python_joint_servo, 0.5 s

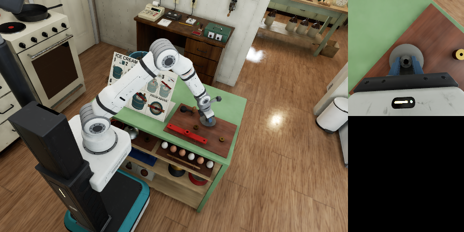R joints 42 43 103 -2 9 2, 530 -426 837, 31 -29 -91, -68 -73 0, 31. Torso joints 484. Base. Camera -371 -485 1751, 65 20 -73, 41 -91 11
arm.servo_j([0.735, 0.746, 1.793, -0.031, 0.164, 0.040])
arm.gripper.move(0.031)
torso.move(0.484)
base.move(0.000, 0.000, 0.000)

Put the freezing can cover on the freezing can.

arm.servo_j([0.734, 0.687, 1.790, -0.021, 0.227, 0.031])
arm.gripper.move(0.001)
